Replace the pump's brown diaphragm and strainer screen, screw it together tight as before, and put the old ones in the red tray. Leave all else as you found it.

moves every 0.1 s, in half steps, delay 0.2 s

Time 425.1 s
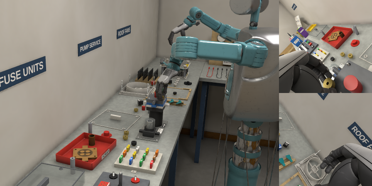C519 R561591759500600500400500500036t514521624i524572625m506573625e647573784 L531632628495600502551501586020t515471625i523437625m506436626e549563581

L498500499500508500500t501486495i499505498m500506497
L498500499500542500500i499506498m500506498
L499500497497580501500t501487496e512476451
L499498497495602502500i500506499
L501498498495606502500
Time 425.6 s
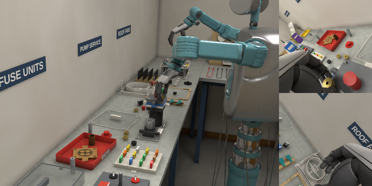C519 R561591759500600500400500500036t514521624i524572625m506573625e647573784 L531632628496600502567501574017t515470624i523437625m506438624e550563579

L500500500497606503500e536486409
L501500498497608503500
L501500498495608502500
L499500497495606502500
L499500497496602501500
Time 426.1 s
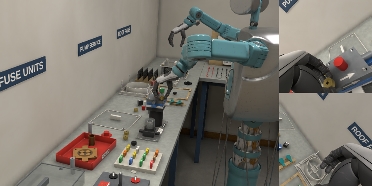C519 R561591759500600500400500500036t514521624i524572625m506573625e647573784 L532632628496600502599504488017t516469624i524437625m506438625e558558558

L501500498497596501500
L501500498499582502500
L501500498499564502500
L498500499497554501500
L498500499497550501500t499489497i498507498e494490511
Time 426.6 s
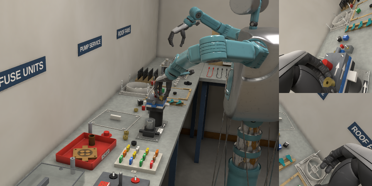C519 R561591759500600500400500500036t514521624i524572625m506573625e647573784 L532632628496600502558504419017t516469623i524437625m506437625e568556544

L498500499497552501500e498522495
Re500504500 L498500499497556501500e495552490
L498500499497560501500e494560494
L499500497497564501500e488558504
L499500497497580503500
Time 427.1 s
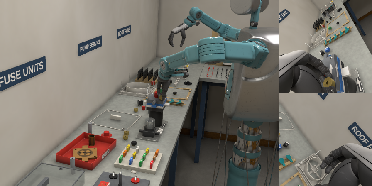C519 R561591759500600500400500500036t514521624i524572625m506573625e647573784 L532632628496600501514502401017t517469624i524437625m506438625e567558544

L498500499495596502500
L498500499495606502500e452512572
L498500499495608502500
L498500499495608502500
L498500499493606502500e463502591
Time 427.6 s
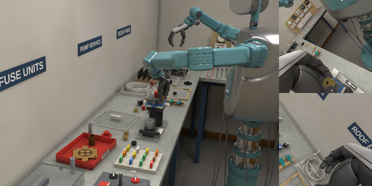C519 R561591759500600500400500500036t514521624i524572625m506573625e647573784 L531632628495600502439499421017t516469624i524436625m506437625e559568553

L498500499493606502500
L498500499492606504500t498489497e476486589
L498500499494606504500
L498500499495600502500t499491498i499505498m500504499e491484563
L498500499496572501500t500497499i500502499m500501499
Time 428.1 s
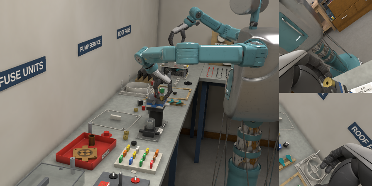C519 R561591759500600500400500500036t514521624i524572625m506573625e647573784 L531632628496600502400496505017t515469624i523437625m506437625e550568576

L498500499497538501500t501500500i500499500m500499500
L498500499499514502500t501501500i500498501m500499500
Lt501502500i500498500m500498500
Lt501502500i500498500m500498500
Lt501503500i500497500m500497500
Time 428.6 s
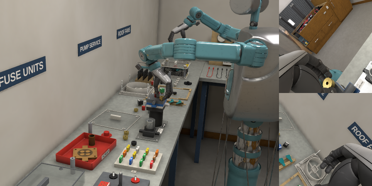C519 R561591759500600500400500500036t514521624i524572625m506573625e647573784 L531632628496600502412495548021t515471624i524435626m506435625e549566585

hold
hold
L502500501503458499500t499501500i500499500m500499500
L502500501504416499500t499501500i500499500e505506453
L499498497505396498500m500499500
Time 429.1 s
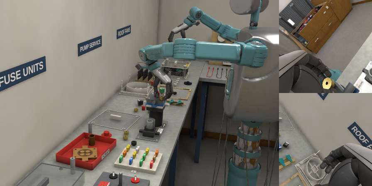C519 R561591759500600500400500500036t514521624i524572625m506573625e647573784 L531632628496600502411495545027t516474624i524432626m506432625e549566585

L499496497505394498500t499501500
L503498499505394498500e522500419
L503498499505396498500
L503498499505396498500t500501500
L501500498505394498500e542494415
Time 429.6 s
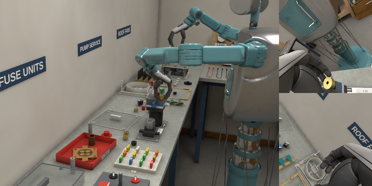C519 R561591759500600500400500500036t514521624i524572625m506573625e647573784 L531632628495600502411496455029t515475624i524431626m506431625e552567569

L500500500505394498500
L502498501507398498500e547480431
L504500501506410500500
L502500501504422499500
L501500503503428497500
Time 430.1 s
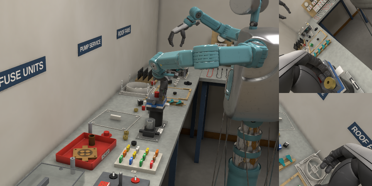C519 R561591759500600500400500500036t514521624i524572625m506573625e647573784 L531632627495600501484501401029t515476624i524431626m506431625e563565548

L499500502505432498500e515484486
Re502496501 L499500502505434498500m500497501e513506486
L499500502503436499500
L499500502503430499500
L499500502503424499500
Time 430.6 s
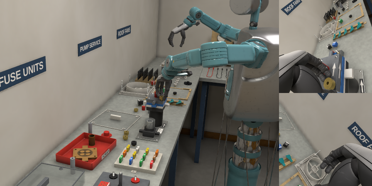C519 R561591759500600500400500500036t514521624i524572625m506573625e647573784 L532632628496600502545504411029t515476624i524431626m506431625e569561541

L497500501504416499500
L497498501504406499500
L497498501504398499500e449508567
L497500503505394498500
L499502504505394498500e445508598
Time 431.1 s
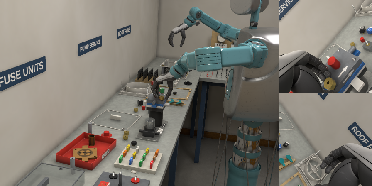C519 R561591759500600500400500500036t514521624i524572625m506573625e647573784 L532632628496600502594504465030t515476624i524431626m506430625e565566545

L499504502505394498500
L500504500503394499500e461510595
L500504500503394497500e470480600
L499502502503402497500t500497500i500504500m500504500e480454590
L500500500501432498500t500496500i500505500m500505500e490460560
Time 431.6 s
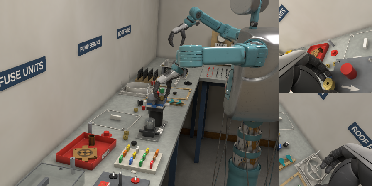C519 R561591759500600500400500500036t514521624i524572625m506573625e647573784 L532632628496600503582502557030t515476624i524431626m506430625e552569568

L500500500500464500500t500496500i500506500m500505500
L500500500500486500500t500496500i500505500m500505500
L500500500t500497500m500504500
Lt500499500i500501499m500501499
Lt500496499i500504499m500503499
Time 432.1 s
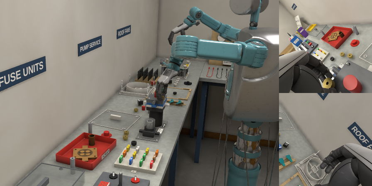C519 R561591759500600500400500500036t514521624i524572625m506573625e647573784 L531632628495600502551501586020t515471624i524437626m506436626e549562581

Lt501490497i499506498m500505497
L500500500500528500500t501487496i499508498m500508497e504486489
L500500500497568501500
L500500500495596502500t501488497i499508498
L500500500495604502500e522480423
L500500500496604501500
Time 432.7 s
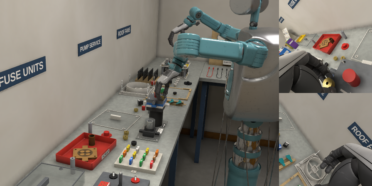C519 R561591759500600500400500500036t514521624i524572625m506573625e647573784 L532633628496600502575502566016t516469624i524439625m506437625e550560578

L503500499496604501500i498506498e540488408
L503500499497606503500
L503500499497606503500e555518402
L501500498495602502500e553530414
L501502498496596501500
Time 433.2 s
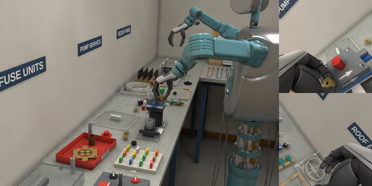C519 R561591759499600500400499500036t514521624i524572625m506573625e647572784 L532633628496600502597505476016t516469624i524439626m506437625e559557556

L501502498496588501500
L501502498497572501500
L498502499498558499500
L498500499498552499500
L498500499497552501500e494510504
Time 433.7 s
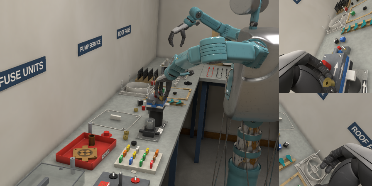C519 R561591759500600500400500500036t514521624i524572625m506573625e647573784 L532633628496600502552504415016t516469624i524439626m506437625e568558543

Re502500501 L498502499497558503500e495544496
L499502497497562501500t499488496e492556497
L498500499497566501500e487556506
L498502499497578501500
L498502499495596502500
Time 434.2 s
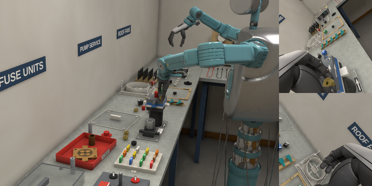C519 R561591759500600500400500500036t514521624i524572625m506573625e647572784 L532633628496600502504502400016t517469624i524439626m506437625e567562544

L498500499495606502500e453514570
L498500499495606502500
L498500499495606502500
L497502501495608502500e462498593
L497502501494608504500
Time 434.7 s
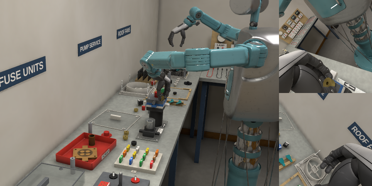C519 R561591759500600500400500500036t514521624i524572625m506573625e647573784 L532633628496600503426499432016t517469624i524439625m506437625e557569557

L497500501492606504500t498488497e476486589
L497500501492606504500
L497500501494604504500t498490497i499506498m500505498e490482566
L497500501494576504500t499496499i500502500m500502500
L497500501495542502500t500501500i500499500m500499500
